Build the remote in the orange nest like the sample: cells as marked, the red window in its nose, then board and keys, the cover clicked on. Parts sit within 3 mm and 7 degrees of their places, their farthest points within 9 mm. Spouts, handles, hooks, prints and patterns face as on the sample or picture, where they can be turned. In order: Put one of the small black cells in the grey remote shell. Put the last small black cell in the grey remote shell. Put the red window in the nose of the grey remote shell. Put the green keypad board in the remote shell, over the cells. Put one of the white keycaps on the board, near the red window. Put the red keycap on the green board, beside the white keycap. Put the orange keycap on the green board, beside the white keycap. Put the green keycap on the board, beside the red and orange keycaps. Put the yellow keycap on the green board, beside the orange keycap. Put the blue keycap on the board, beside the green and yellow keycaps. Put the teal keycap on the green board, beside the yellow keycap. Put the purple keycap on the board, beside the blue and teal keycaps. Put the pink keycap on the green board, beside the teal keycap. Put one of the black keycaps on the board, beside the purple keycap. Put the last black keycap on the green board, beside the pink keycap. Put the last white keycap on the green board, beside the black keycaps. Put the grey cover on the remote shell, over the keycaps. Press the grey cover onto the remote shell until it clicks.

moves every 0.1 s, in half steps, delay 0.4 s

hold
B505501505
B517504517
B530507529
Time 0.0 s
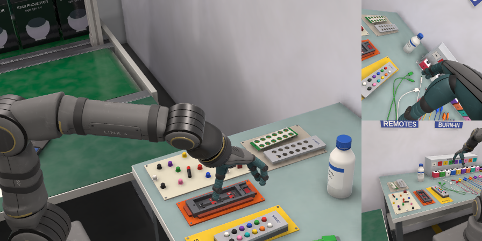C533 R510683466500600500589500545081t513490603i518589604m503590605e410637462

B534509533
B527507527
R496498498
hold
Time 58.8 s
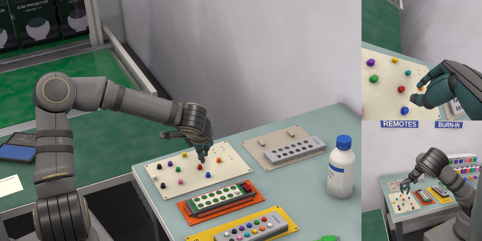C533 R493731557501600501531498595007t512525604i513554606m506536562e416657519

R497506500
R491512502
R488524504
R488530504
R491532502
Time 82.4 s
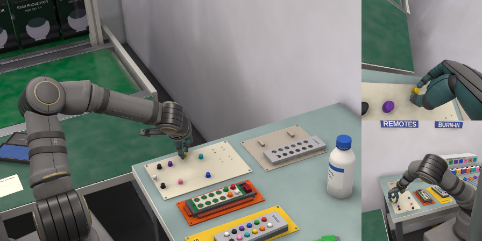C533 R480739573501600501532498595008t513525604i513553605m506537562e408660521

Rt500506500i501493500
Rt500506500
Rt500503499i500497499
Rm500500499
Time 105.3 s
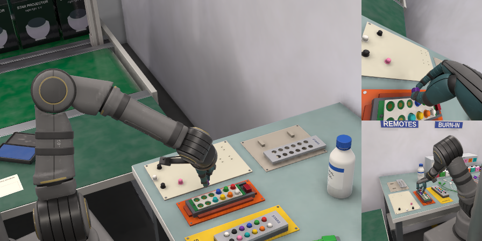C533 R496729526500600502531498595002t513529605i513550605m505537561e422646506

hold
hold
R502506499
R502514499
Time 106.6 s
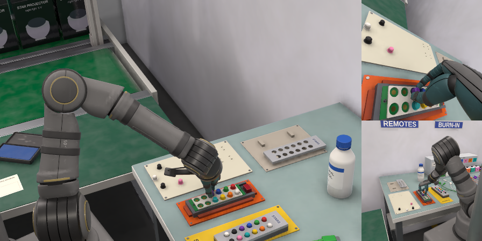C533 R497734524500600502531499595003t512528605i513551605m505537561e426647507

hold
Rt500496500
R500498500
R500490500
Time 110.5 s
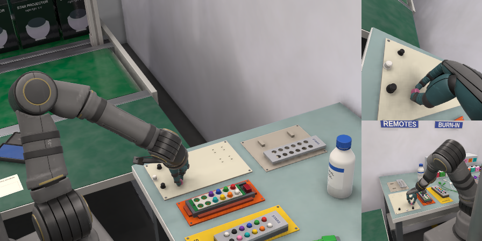C533 R478739544500600502531498595003t513527604i513548606m505537561e408649508

R503476498
R505452494
R510436487e474492480
R527442459e494490482
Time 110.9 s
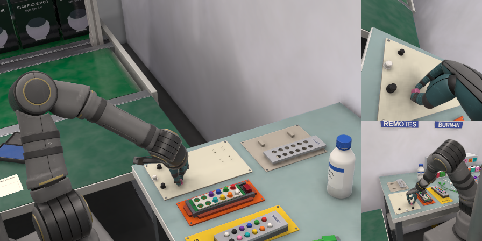C533 R478739544500600502531498595003t513527604i513549606m505537560e408649508

R546462429500500500500e523486487
R562482407e553480484
R569492396e569478482
R566498398e573480476
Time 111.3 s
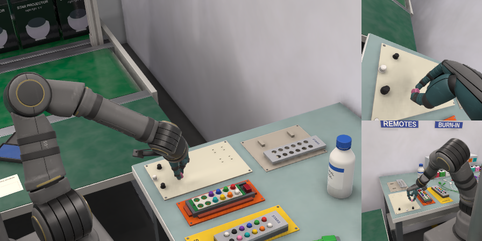C533 R479730542500600502531498595003t513527604i513549606m505537560e406647505

R558500409e569482474
R544506430e555488480
R530512454
hold
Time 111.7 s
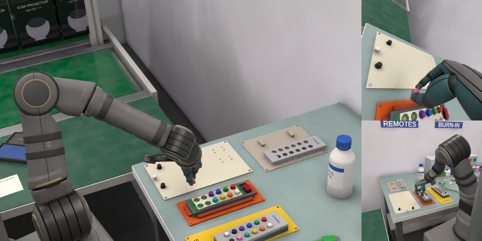C533 R489728527500600502531498595003t513527604i513549606m505537560e415644502

hold
hold
hold
R502500499
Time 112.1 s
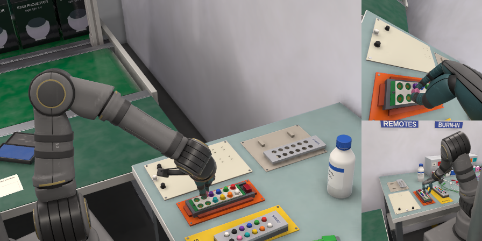C533 R494730518500600502531498595003t513527604i513549606m505537560e423643499

hold
R502502499
R502506499
R503512500
R503518500
R501520502
R500520500t500501500i500499500
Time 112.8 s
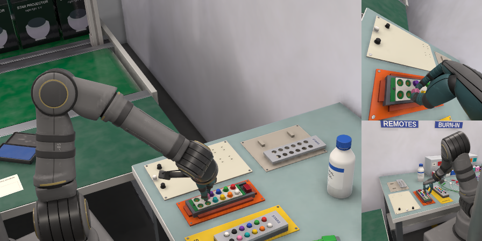C533 R495730517500600502531498595003t513527604i513549606m505537560e424643499

R500516500t500499500i500501500
Rt500498500i500501500
R502506499t500498500i500502500
Rt500497500i500503500
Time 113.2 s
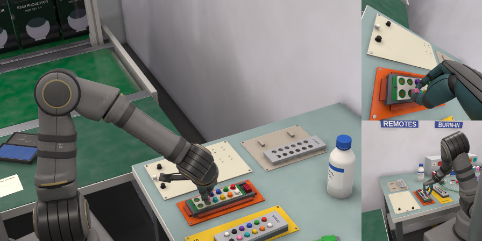C533 R495733517500600502531498595003t513527604i513549606m505537560e425643499

Rt500498500i499505500m500500501
Rt500501500i499505500
Ri499505500
R503498500i499504500
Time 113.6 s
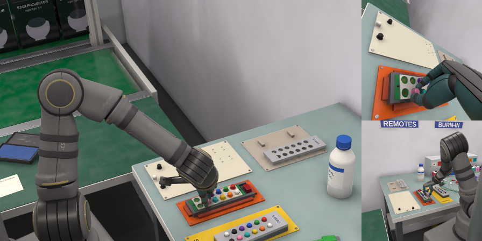C533 R495734517500600502531498595006t513525604i513550606m505537560e426643500

R501488502
R498476504i500502500
R484466525t500499500i500499500
R465464550m500500501e437500503
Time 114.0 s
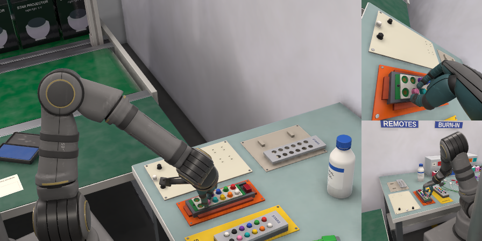C533 R495734517500600502531498595007t513525604i513554605m505537561e426643500

R446472580i500498500e418510518
R433484600e411518526
R425492612e410524524
R421496614e414526519
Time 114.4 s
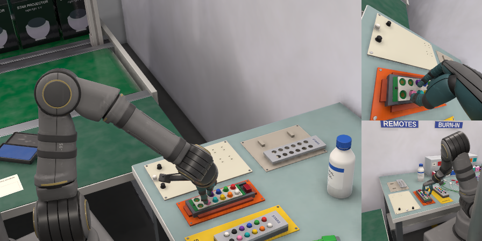C533 R493731519500600502531498595008t513526604i513556605m505537561e421642499

R420498615e419526513
R421500614e428526508
R425506609e441526508
R433512600e453524508
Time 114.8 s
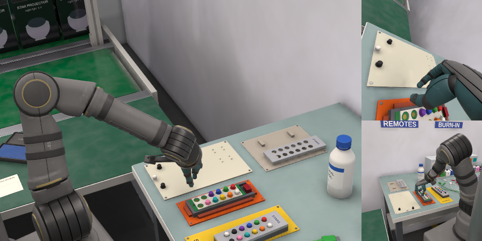C533 R482728537500600501531499595008t512525604i513554605m505537562e407646503

R451520571e472518509
R470526543
R486522518
hold
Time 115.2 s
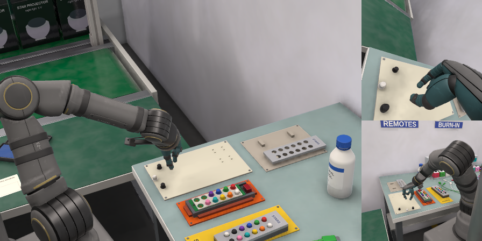C533 R471729553501600501531499595008t512525604i513554605m505537562e397650505

hold
hold
hold
R498506501
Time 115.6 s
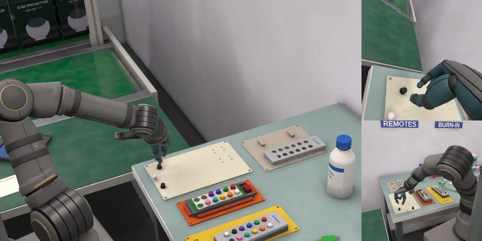C533 R466732560500600502531498595008t512525604i513554605m505537562e396652506

R495512504
R491522505
R490530503
R492532503
R496528501
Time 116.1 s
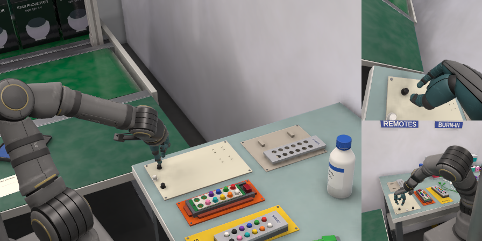C533 R465733560500600502531498595008t512525604i513554605m505537562e396652506

hold
hold
R502502499
Rt500501500i500497500
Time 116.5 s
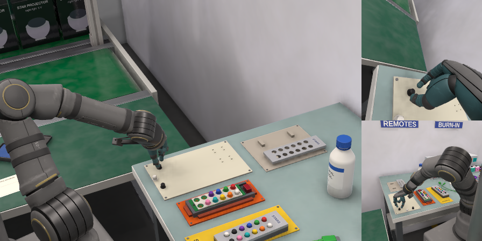C533 R464737561500600502531498595008t512525604i513554605m505537562e396652508

Rt500504500i500495500
Ri501495500
Rt500504500i501494500
Rt500504500i501494500
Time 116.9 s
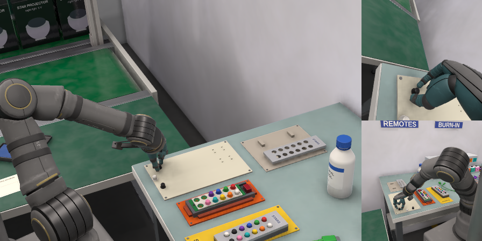C533 R463739561500600502531498595008t513525604i513554605m505537562e396653508

Rt500501500i500498499
Rm500500499
hold
Rm500500498
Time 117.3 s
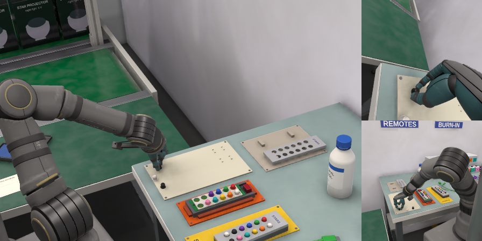C533 R463739561500600502531498595002t513528605i513549606m505537562e396653508

hold
hold
R502488499
R503472498
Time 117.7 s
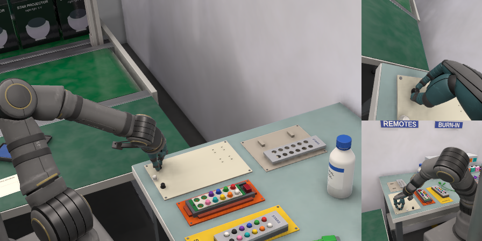C533 R463739561500600502531498595003t512527605i513549605m505537561e396653508

R510448490
R520432477
R541442448500500500500e506482475
R561464419e527478486
R577486400e549476492
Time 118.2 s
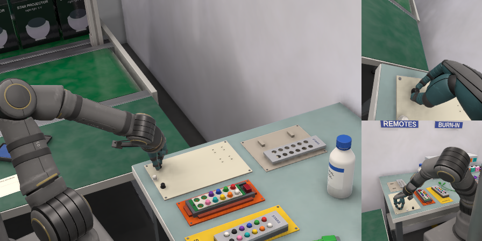C533 R464736561501600502531498595003t512527605i513549605m505537560e396652506

R584496389e565472493
R585498388e575472490
R585498388e581474487
R582500393e582476482
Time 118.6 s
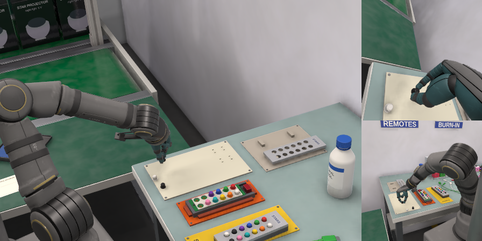C533 R471728551501600502531498595003t512527605i513549605m505537560e399648503

R575502401e580480479
R558508425
R541512448
hold
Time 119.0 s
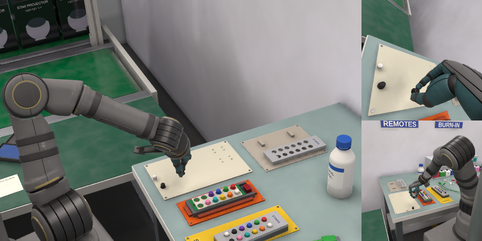C533 R483728536500600502531498595003t512527605i513549605m505537560e411644501

R512506486
hold
hold
hold
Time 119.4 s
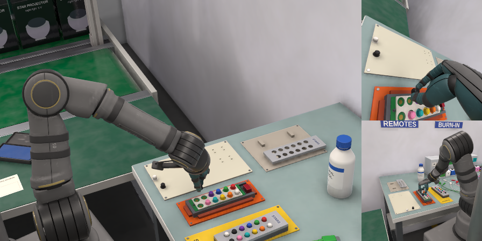C533 R492730524500600502531498595003t512527605i513549605m505537560e421642498

hold
R501506502498500501500
R501512502496500501500
R501518502
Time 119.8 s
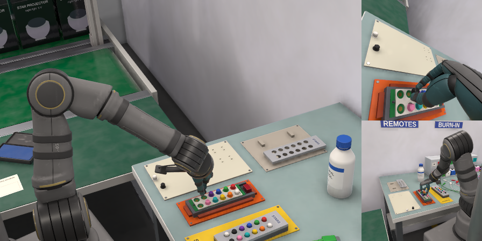C533 R492730523501600502531498595003t512527605i513549605m505537560e421642498

R501518502i500499500
R503518500498500501500t500501500
R503516500t500499500i500501500
Rt500498500i500501500
R502506499t500498500i500502500
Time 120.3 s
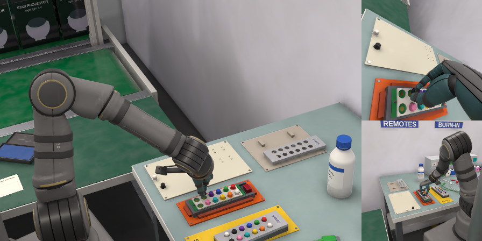C533 R492732523500600500531500595003t512527605i513549605m505537560e422642499

Rt500497500i500503500
Rt500498500i499503500m500500501
hold
Ri500502500
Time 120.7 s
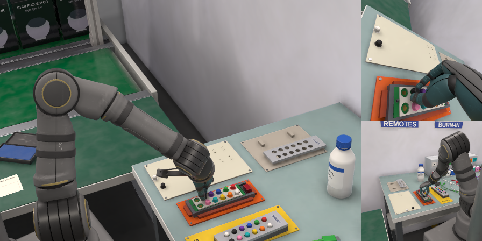C533 R493734523500600499531501595005t512526605i513550605m505537560e424643500

R502498499i500501500
R500488500t501500500
R497476502500498500500
R481466515500488500500m500500501
R464462528502476499500e465494487
R445472543502464499500e464496490
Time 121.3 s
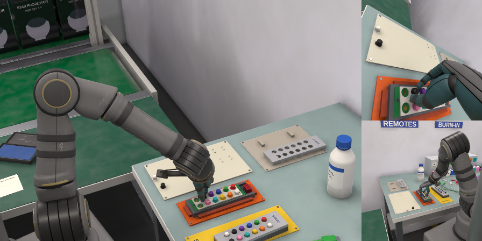C533 R493734523500600499531501595008t512524605i513553605m505537561e423643499

R431484551503456500500e468498492
R425494556503452500500e475498491
R423498557503450500500e481498492
R426504558503452500500e487498493
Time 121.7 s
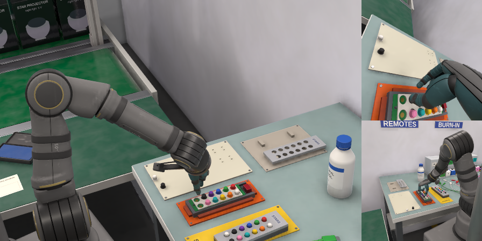C533 R487729528501600500518500598008t513524605i513553605m505537562e418642497

R430510554503454500500e495498494
R446520542501466502500
R467526526501478502500
R484522512
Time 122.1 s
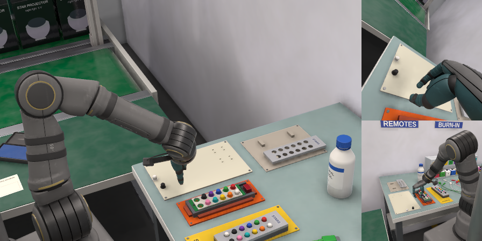C533 R476728536501600501495499600008t513524605i513553605m505537562e415641496

hold
hold
hold
hold
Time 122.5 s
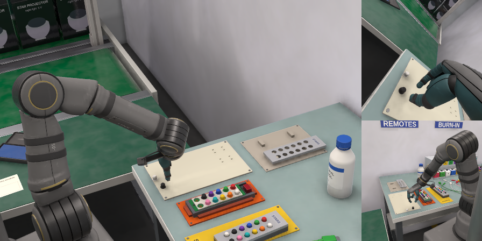C533 R469732541500600502479498598008t513524605i513553605m505537562e416641497

R498504497
R493512498
R489522496
R489530496
R492532496
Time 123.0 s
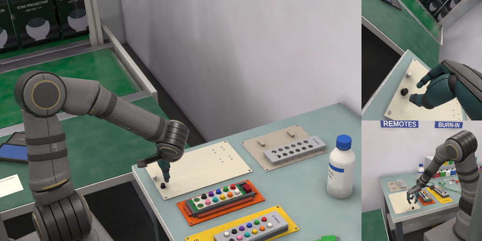C533 R469733541500600502479498598008t513524605i513553605m505537562e416641497

R496528498
hold
hold
hold
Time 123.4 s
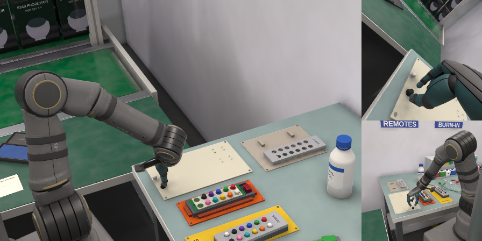C533 R467737541500600502479498598008t513524605i513553605m505537562e417642498

Rt500503500i500497500
R502500499t500506500i501495500
Ri501494500
Rt500505500i501494500
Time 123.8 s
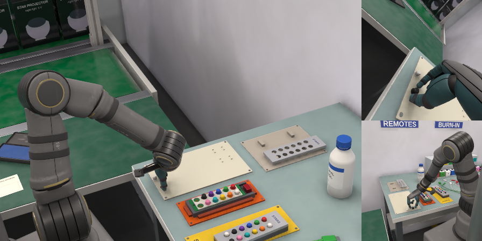C533 R466739541500600502479498598008t513524605i513553605m505537562e417642499

Rt500502499i500497499
Rm500500499
hold
Rm500500498
hold
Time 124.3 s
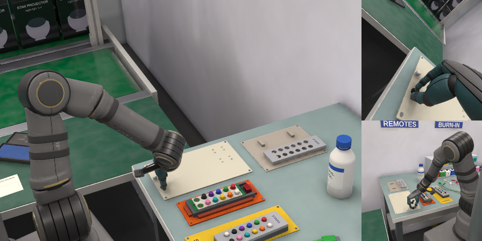C533 R466739541500600502479498598002t513528605i514549606m505537562e417642499

hold
R502486499
R503470498
R511446489500506500500
R523434474500514500500e470488465
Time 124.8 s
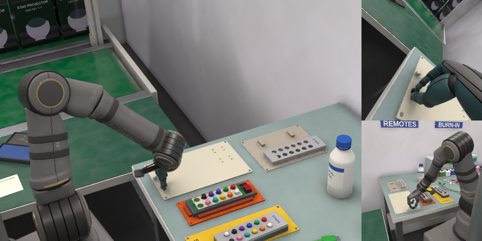C533 R466739541500600502479498598003t513528604i513549605m505537560e417642499

R544444453500528500500e474494480
R563466434500540500500e487498493
R576484421501548502500e505500496
R581496415500550500500e518498497
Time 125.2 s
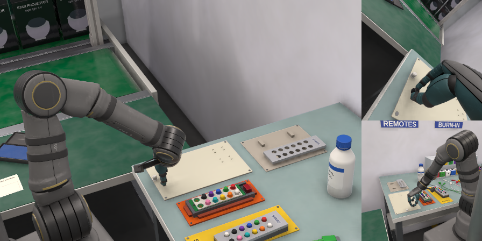C533 R468732539500600502482498598003t513528604i513549605m505537560e415641494

R582500413500550500500e525498493
R577502417500548500500e530494490
R563508434500540500500
R544512453500528500500
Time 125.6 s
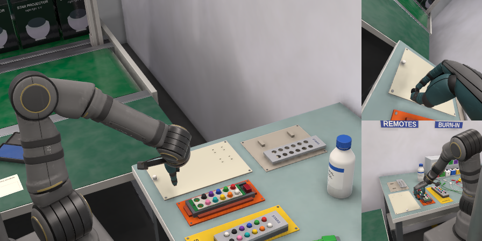C533 R478728528500600502505498600003t513528604i513549605m505537560e415640493

R525510473
R513506487499508498500
hold
hold
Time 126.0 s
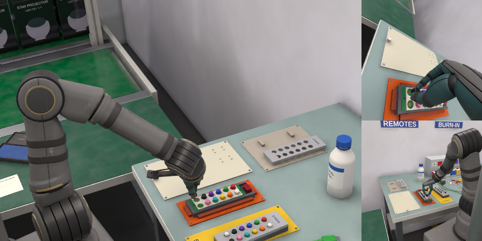C533 R489729517500600502529497596003t513528604i513549605m505537560e419639490

R502500499
R502500499
R502502499
R503508500
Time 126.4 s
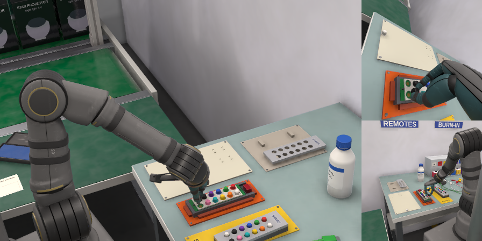C533 R490730515501600502531498595003t513528604i513549605m505537560e420639489

R503514500
R504518499
R504520499i500499500e525496470
R503518500t500501500e523498477
R503516500t500499500i500501500e517500487
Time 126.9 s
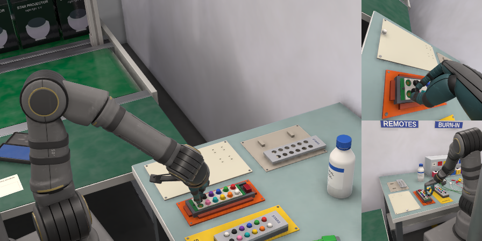C533 R490731516501600502531498595003t513528604i513549605m505537560e421639488

Rt500498500
R500506500t500498500i500502500
Rt500497500i500503500
Rt500498500
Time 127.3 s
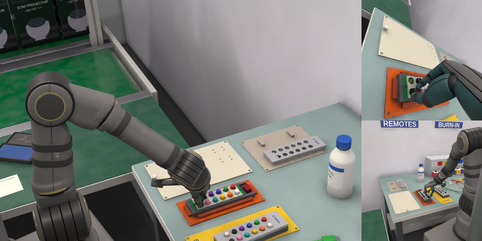C533 R490734516501600502531498595003t513527605i513549606m505537560e425638484

Rt500499500i499504500
hold
R502498499
R502488499
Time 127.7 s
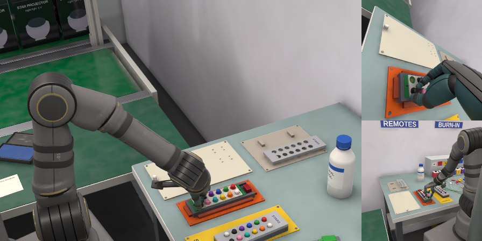C533 R490735516501600502531498595007t513524605i513551605m505537560e425638484

R498474504498498501500i499503500
R481464528498488501500i500501500m500500501
R459462555500476500500
R435472583501464502500m500500502e445512540
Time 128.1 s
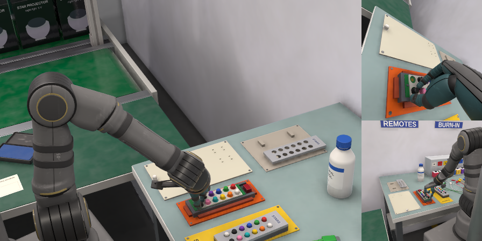C533 R490734515501600502531498595008t513524605i513553605m505537560e425638484

R419484601501456502500i500499500e451510528
R411492610501450502500e462508517
R409498614500448500500e475504507
R411502610500450500500e490502503
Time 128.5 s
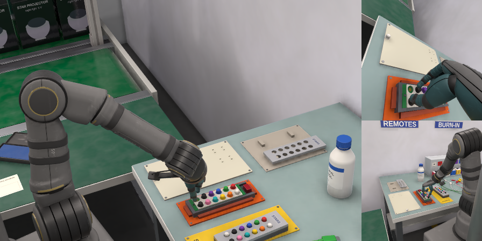C533 R485729522501600502521498598009t513524605i513555605m506537561e417640491

R419508601501456502500e499502506
R441518574501468502500
R464526545501480502500
R483524521
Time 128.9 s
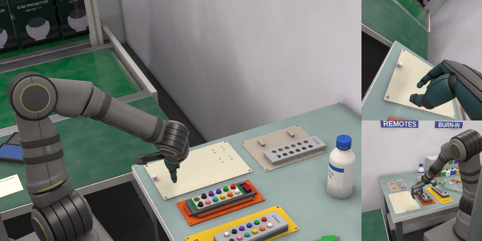C533 R471728540500600501494499600008t513524605i513554605m506537562e412641494

hold
hold
hold
hold
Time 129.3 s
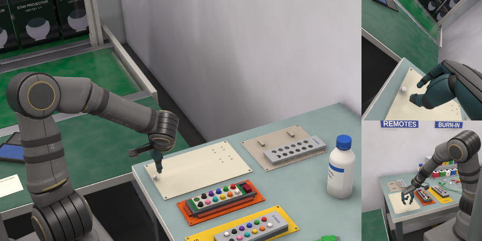C533 R463732549500600501480499598008t513524605i513554605m506537562e414641496

R498506497
R493512498
R489522496
R488530497
R492530496
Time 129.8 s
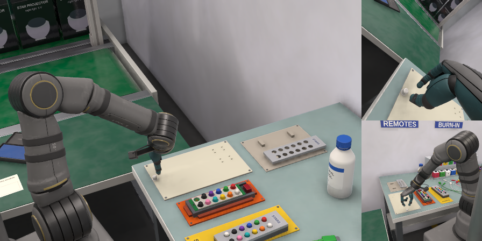C533 R463733550500600501479498598008t513524605i513554605m506537562e414642496

R496526498
R499518498
hold
hold
